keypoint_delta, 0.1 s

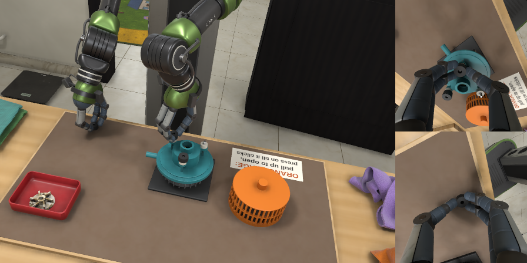R -212 711 817, 5 99 9, 44 -10 89, 12, tips 0 -15 145, 12 14 146, -12 14 146. L 15 612 698, -9 99 -7, 78 11 62, 12, tips 0 16 145, 12 -14 146, -12 -13 146. Base. Camera 740, 8 65 75, 99 -12 0

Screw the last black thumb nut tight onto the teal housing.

R500501501506499511495502490t500507498i500494498m500494498 L503500492492498496502501534t500489496i500508497m500508497 B500500500
